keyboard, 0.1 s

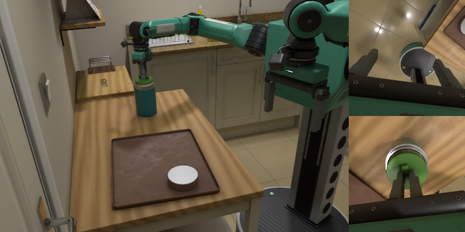R -160 471 1354, 0 100 0, 31 0 95, 11. L 243 315 607, 0 100 0, -57 0 82, 110. Base. Camera 661, -2 45 89, 100 4 0

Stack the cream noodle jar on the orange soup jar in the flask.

R> f9 x11
